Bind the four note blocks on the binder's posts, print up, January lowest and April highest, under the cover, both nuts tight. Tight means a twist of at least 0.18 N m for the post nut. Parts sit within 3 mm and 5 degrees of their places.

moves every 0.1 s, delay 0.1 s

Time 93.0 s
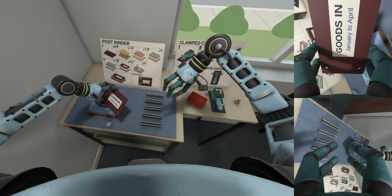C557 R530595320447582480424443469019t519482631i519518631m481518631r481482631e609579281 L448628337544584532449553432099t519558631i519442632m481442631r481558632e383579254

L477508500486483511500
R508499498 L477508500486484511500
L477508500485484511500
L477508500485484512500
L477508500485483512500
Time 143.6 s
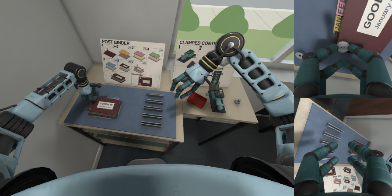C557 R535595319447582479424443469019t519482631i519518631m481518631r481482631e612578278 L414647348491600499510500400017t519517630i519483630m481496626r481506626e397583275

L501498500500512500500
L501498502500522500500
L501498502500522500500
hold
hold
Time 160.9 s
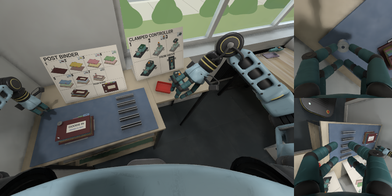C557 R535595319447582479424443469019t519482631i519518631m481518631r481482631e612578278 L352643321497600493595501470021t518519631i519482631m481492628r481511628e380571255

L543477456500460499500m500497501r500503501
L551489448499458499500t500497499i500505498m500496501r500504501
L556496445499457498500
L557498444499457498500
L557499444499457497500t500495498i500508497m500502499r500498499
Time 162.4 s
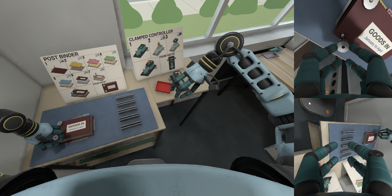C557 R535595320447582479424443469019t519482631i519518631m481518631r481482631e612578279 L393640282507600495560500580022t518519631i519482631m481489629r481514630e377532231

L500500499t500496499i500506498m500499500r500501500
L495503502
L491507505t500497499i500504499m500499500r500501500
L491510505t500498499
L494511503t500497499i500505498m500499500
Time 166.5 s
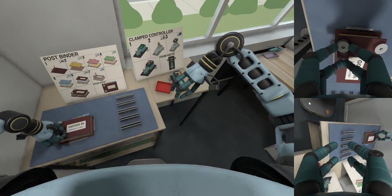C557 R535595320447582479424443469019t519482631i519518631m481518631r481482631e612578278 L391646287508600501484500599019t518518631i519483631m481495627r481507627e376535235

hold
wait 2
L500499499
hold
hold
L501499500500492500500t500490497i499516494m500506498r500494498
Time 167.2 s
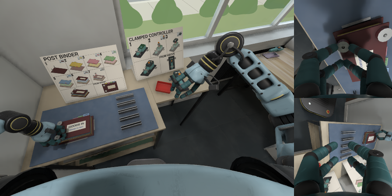C557 R535595320447582479424443469019t519482631i519518631m481518631r481482631e612578278 L391646286508600500502500600019t518518631i519483631m481495627r481507627e376535235

L501499502500482500500t500497499i500506498m500502499r500498499
L500499504500463500500t500501500i500499500m500499500r500501500
L498499507501445500500t500503500i500497500m500497500r500503500
L496499508501433500500t500505500i500495500m500495500r500505500
L494499508500427500500t500506500i500494500m500488502r500510502
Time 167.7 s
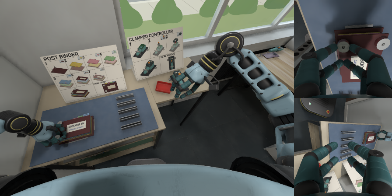C557 R535595320447582479424443469019t519482631i519518631m481518631r481482631e612578279 L391646287508600502470500595023t518520631i519481631m481494627r481509628e376535235

L493499507500425500500t500503500i500496500m500487503r500511503
L491499505500424500500t501500500m500488503r500510503
L490499503501423500500t500499500
L489499501501423500500t500499500m500495501r500504501
L489499498501423500500
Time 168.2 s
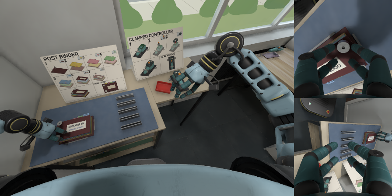C557 R535595320447582479424443469019t519482631i519518631m481518631r481482631e612578279 L387646291501600508401500514032t519524631i519476631m481479630r481522631e376535235

L490500496500424500500
L491500493500424500500
L492500492500424500500
L494499490500423500500
L496499489500423500500
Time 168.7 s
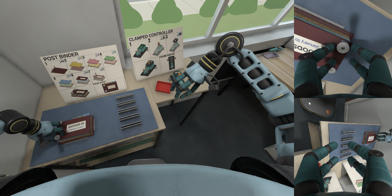C557 R535595320447582479424443469019t519482631i519518631m481518631r481482631e612578279 L383646289494600506431500428032t518524631i519476631m481477631r481523631e376535235

L498499488500424500500
L500500487500424500500
L503499488500424501500
L505499489500424501500
L507499490500424500500
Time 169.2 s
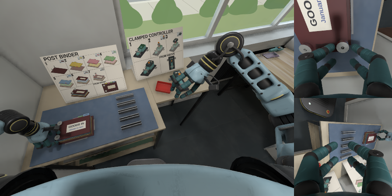C557 R535595320447582479424443469019t519482631i519518631m481518631r481482631e612578279 L382646284492600497538500408032t518524631i519476631m481477631r481523631e376536234

L509500491500424500500
L511500493500423500500
L512500495500423500500
L512499498500424500500
L512499500500424500500
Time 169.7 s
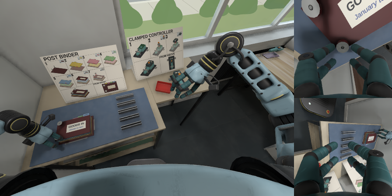C557 R535595320447582479424443469019t519482631i519518631m481518631r481482631e612578279 L386646282498600492597500477032t518524631i519476631m481477631r481523631e376537233

L511499502500424500500
L510499504500428500500
L507500503500447500500
hold
L502500500500487500500
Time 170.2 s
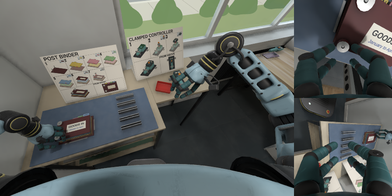C557 R535595320447582479424443469019t519482631i519518631m481518631r481482631e612578279 L390646283506600494569500572032t518524631i519476631m481477631r481523631e376537233

hold
hold
hold
hold
L501499499500503500500t500495500i500505500m500504500r500495500
L500498499500505500500
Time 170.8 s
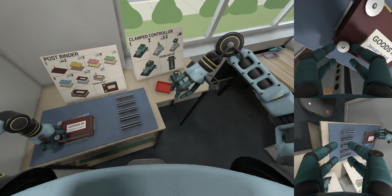C557 R535595320447582479424443469019t519482631i519518631m481518631r481482631e612578279 L390646283507600495564500577032t518524631i519476631m481477631r481523631e376537233

L500498499500507500500t500495500m500504500r500495500
L499499498500510500500t500495500i500504500m500504500r500495500
L498500497500519500500t500499500i500500501m500504500
L497500495500532500500t500498500i500502500m500501500r500499500
L494500494500549500500t500494498i500509497m500507498r500493498
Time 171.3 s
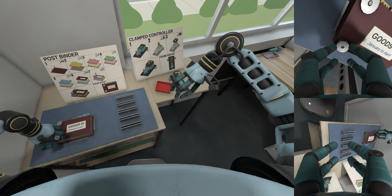C557 R535595320447582479424443469019t519482631i519518631m481518631r481482631e611578279 L390646283506600494575500566023t519519632i519480632m481483631r481516631e376537233

L492500495500564500500t500489495i500517493m500513494r500486494
L490500497500573500500t500486494i500521491m500517493r500483492e499502498
L489499499500578500500t500488495m500512495
L489499502500579500500t500487496i500521492m500508497
L490499504500580500500r500493497
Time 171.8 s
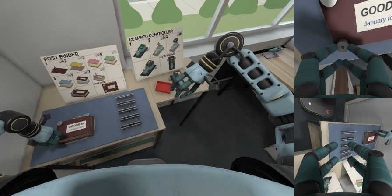C557 R535595320447582479424443469019t519482631i519518631m481518631r481482631e612578279 L386646281499600491598500482019t519516630i519482631m481493627r481505627e376537233

L491499507501580500500
L493499509501580500500
L495499510500580500500
L498499511500580500500t500488496i500519493m500506498
L501499512500580500500t500489496i500518493m500505498r500494498
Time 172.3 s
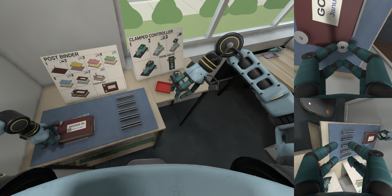C557 R535595320447582479424443469019t519482631i519518631m481518631r481482631e612578279 L382646284493600497539500408019t519516631i519482631m481494627r481506627e376537233

L504499511500580500500m500504498r500495498
L507499510501581500500t500490496i500517494r500496498
L509499509501581500500i500516494m500503498
L511499507500580500500t500491497m500503499r500497499
L513499505500580500500r500496498
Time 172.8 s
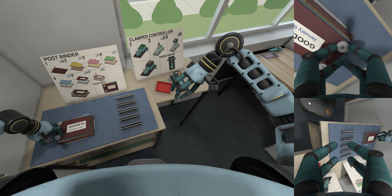C557 R535595320447582479424443469019t519482631i519518631m481518631r481482631e612578278 L383646289494600505435500424019t519517631i519482631m481493627r481506627e376536234

L514499502500580500500t500489496i500517493m500505498r500495497
L514499499500580500500
L514499497500580500500
L513499494500580500500t500490496i500516494m500504498r500496498
L511499492500580500500
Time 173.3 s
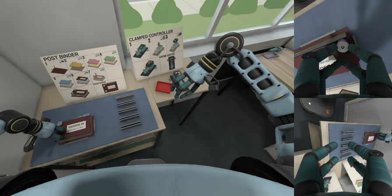C557 R535595320447582479424443469019t519482631i519518631m481518631r481482631e612578278 L388646290503600507406500534019t519517631i519482631m481493627r481505627e376535235

L509499490500580499500
L507499488500580500500t500488496i500518493m500505498r500494498
L504499488500576500500i500519493m500507497r500493497
L502499490500556500500t500487495i500520492
L501499494500532500500
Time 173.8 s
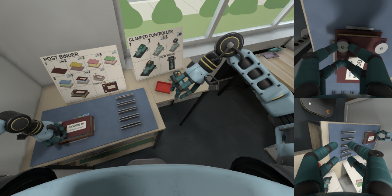C557 R535595320447582479424443469019t519482631i519518631m481518631r481482631e612578278 L391646287508600502476500597019t519517631i519482631m481493627r481505627e376535235

Lt500488496i500518493m500506497r500494497
hold
hold
Lt500489496i500517493m500505498r500495498
L500499499500496500500t500494498i500509497m500502499r500498499
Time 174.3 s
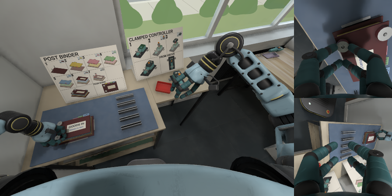C557 R535595320447582479424443469019t519482631i519518631m481518631r481482631e612578278 L391646286508600500504500600019t519517631i519482631m481493627r481505627e376535235

L500499500500489500500t500499500i500501500m500500499r500499500
L500499502500473500500t500502500i500498500m500498500r500502500
L499499505500454500500t500504500i500496500m500496500r500504500
L498500507500438500500t500506500i500494500m500491502r500511502
L495500508500429500500t500506500i500494500m500489503r500513503
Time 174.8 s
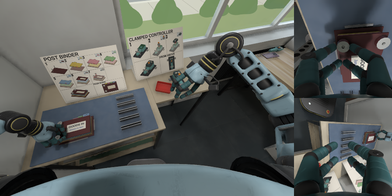C557 R535595320447582479424443469019t519482631i519518631m481518631r481482631e612578278 L391646287508600502472500596026t519521631i519479631m481490628r481508628e376535235

L494500508500425500500t500503500i500498500m500490503r500512503
L492499507501424500500t500500499m500492502r500508502
L491499504501423500500t500499500r500505501
L490499502500423500500t500499500i500501500
L489499499500423500500r500502500
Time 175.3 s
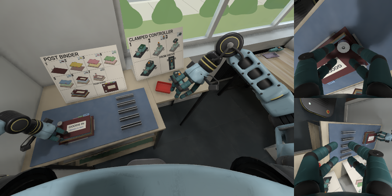C557 R535595320447582479424443469019t519482631i519518631m481518631r481482631e612578278 L388646290502600508403500526033t519524631i519475631m481478631r481522631e376535235

L489499497500423500500m500499500
L490499495500423500500
L491499493500424500500
L493500491500424500500
L495500489500424501500
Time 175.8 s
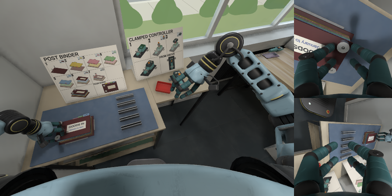C557 R535595320447582479424443469019t519482631i519518631m481518631r481482631e612578279 L383646289494600505438500422032t519524631i519476631m481477631r481523631e376536234

L497499488500423501500
L499499488500423501500
L501499488500423500500
L504500488500423500500
L506500489500424500500
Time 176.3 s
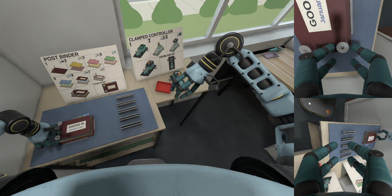C557 R535595320447582479424443469019t519482631i519518631m481518631r481482631e612578279 L382646285492600497528500404032t519524631i519476631m481477631r481523631e376536234

L508499490500424500500
L510499492500424500500
L511499494500423500500
L512500496500423500500
L512500499500423500500
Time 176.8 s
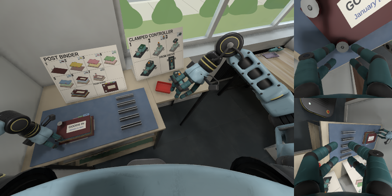C557 R535595320447582479424443469019t519482631i519518631m481518631r481482631e612578279 L386646281499600492599500487032t519524631i519476631m481477631r481523631e376537233

L512499501500424500500
L511499504500424500500
L509499504500436500500
L506499503500459500500
L503499501500480500500
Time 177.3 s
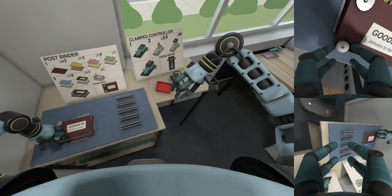C557 R535595320447582479424443469019t519482631i519518631m481518631r481482631e612578279 L390646283506600494569500572032t519524631i519476631m481477631r481523631e376537233

hold
hold
hold
L500500499500502500500t500495500i500505500m500504500r500495500
L499500498500505500500
L499500498500507500500t500495500i500505500m500504500
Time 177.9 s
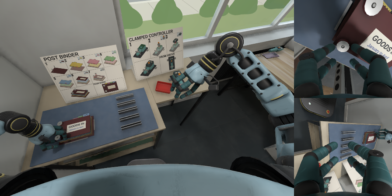C557 R535595320447582479424443469019t519482631i519518631m481518631r481482631e612578279 L390646283507600495565500576030t519523631i519477631m481477631r481523631e376537233

L499499498500510500500t500495500i500505500m500504500r500495500
L498499497500519500500t500499500i500505500m500504500
L497499496500531500500t500497499i500505498m500503499r500497499
L494500495500549500500t500493497i500512495m500509496r500491496
L492500495500564501500t500488495i500518492m500515493r500485493
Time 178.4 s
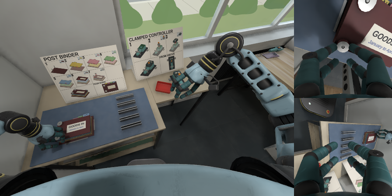C557 R535595320447582479424443469019t519482631i519518631m481518631r481482631e612578279 L389646282505600493582500557021t519518631i519482631m481484630r481515630e376537233

L490499497500574501500t500487495i500519492m500515494r500485494
L489499499500578500500t500487495i500520492m500511496
L489499501500579500500m500507498
L490499504500580500500
L492499506500580500500
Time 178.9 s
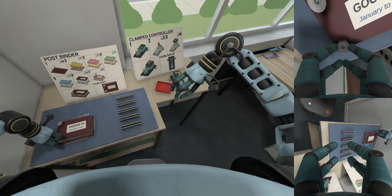C557 R535595320447582479424443469019t519482631i519518631m481518631r481482631e612578279 L385647282498600492596500471019t519517630i519483631m481494627r481506627e376537233

L493499508500580500500
L496499510500580500500e500501500
L498499511500580500500e500501500
L501499511500580500500e500501500
L504499511500580500500
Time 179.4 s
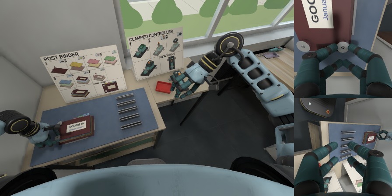C557 R535595320447582479424443469019t519482631i519518631m481518631r481482631e612578279 L382646286492600499507500400019t519517630i519482631m481494627r481506627e376536234

L506499510500580500500
L509499508500580500500
L511499507500580500500
L512499504501580500500
L513499502501580500500
